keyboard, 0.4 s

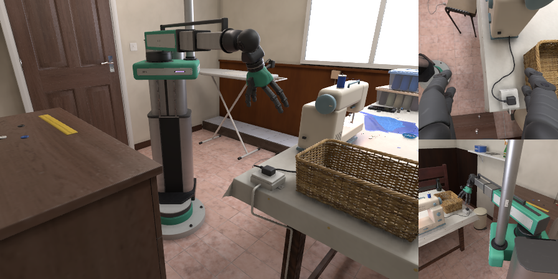R 212 234 951, 35 90 25, 65 -4 -76, 126, tips 18 -74 147, 18 74 147, -18 74 147, -18 -74 147. Camera 481, 0 37 93, 100 1 0

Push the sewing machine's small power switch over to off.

> d72 r23 w60 i8 e3 l7
